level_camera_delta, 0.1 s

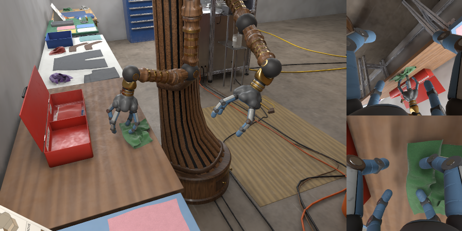R -288 705 1102, -27 96 -10, 88 21 -43, 94, tips 0 -57 179, 56 0 179, 0 56 179, -58 0 179. L 227 608 964, -57 81 -15, 28 2 -96, 160, tips 0 89 179, 90 0 179, 0 -90 179, -90 0 179. Base. Camera 1599, -2 51 86, 100 3 0

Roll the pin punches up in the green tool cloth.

R494503498500500501502t500500500i503502501m501502501r501500500 L500500500500500500499t500500500i501500499m500500500r500500499 B500500500
